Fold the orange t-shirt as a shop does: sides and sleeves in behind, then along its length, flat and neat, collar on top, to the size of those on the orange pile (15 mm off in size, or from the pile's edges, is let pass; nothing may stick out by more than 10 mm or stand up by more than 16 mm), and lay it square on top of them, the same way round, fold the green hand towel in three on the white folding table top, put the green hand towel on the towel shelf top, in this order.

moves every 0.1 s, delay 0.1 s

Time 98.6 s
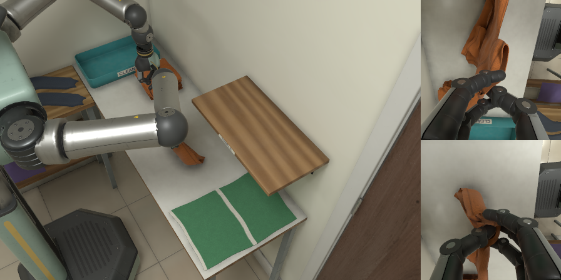C552 R471804482503600502414503449000t500498640i523498642m500515648r477498641e476704413 L447784538500600499412500452000t500498642i523511640m500484650r477509641e385689571

R494483500499500502500e498479505 L491482499499502501500e495480497
R494480499e497480503 L490479499499503501500e494481498
R494478499499500502500e497480503 L489478499499503502500e494484498
R494476499499500502500e496477504 L489476498499503502500e493482497
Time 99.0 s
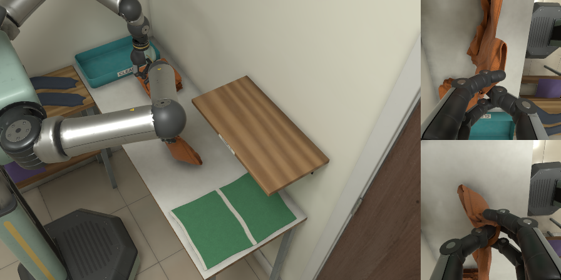C552 R469797482501600500414501449000t500499640i523498642m500515648r477498641e476697414 L443776538498600498411498455000t500498642i523511640m500484650r477509641e382682571

R494475500499500502500e495479503 L489474498499503502500e491479497
R493473500498500502500e494478503 L488472499499503501500e490479497
R492472499498500503500e493476504 L488471499499503502500e490477495
R493472499e493478502 L488471498499503502500e491475492
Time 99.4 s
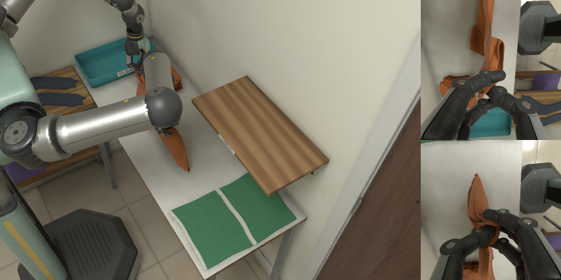C552 R466786482497600498414497449000t500499640i523498642m500515648r477498641e474687415 L438765538496600497409495459000t500498642i523511640m500484650r477509641e377673571

R493472499499500502500e492477501 L489471498499503502500e490479493
R493472499498500503500e490475503 L489471498498502502500e490481493
R494471499498500503500m500479492e491479502 L490471498498502502500e490477490
R494472500499500502500e493483500 L490471499499502502500e491479490
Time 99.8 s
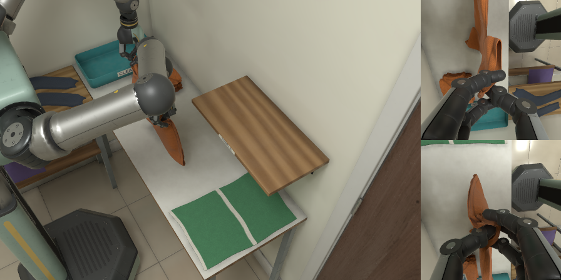C552 R464774482494600496414493449000t500499640i523498642m500515648r477498641e470676415 L434752537493600495408491463000t500498642i523511640m500484650r477509641e371663568

R493473499499500502500e491482501 L490472498499502502500e492484491
R493474498498500502500e489479502 L491474498499502502500e492483490
R494476499498500502500e490482502 L492476498499502501500e492481487
R495478500499500502500e492487501 L493478498499502501500e493484488
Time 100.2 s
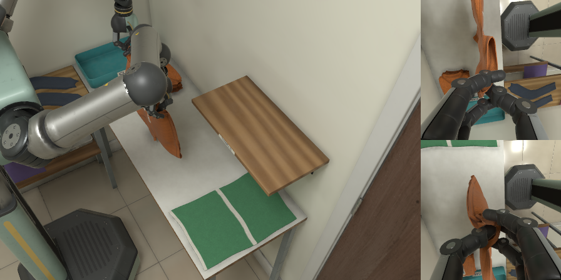C552 R461762482491599494415489449000t500499640i523498642m500515648r477498641e466667414 L430741537490599493407489465000t500498642i523511640m500484650r477509641e366655564

R495480499499500502500 L493481499499502502500
R496483499 L495483499
R497487499499500501500e494490502 L496486499
R498492499e495492502 L497492498
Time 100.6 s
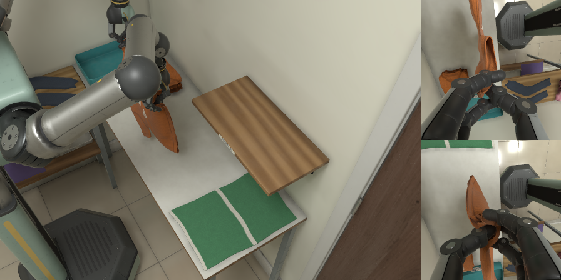C552 R460754482489599493415487449000t500499640i523498642m500515648r477498641e463662414 L428733537489599493406487467000t500498642i523511640m500484650r477509641e363649560

Re498497502 L498497499500501500500
hold
hold
hold
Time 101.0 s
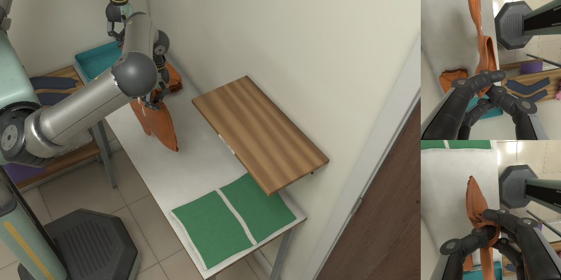C552 R459753482488599493415486449000t500499640i523498642m500515648r477498641e461660414 L428732537488599493406487468000t500498642i523511640m500484650r477509641e362648560

hold
hold
hold
R499500499
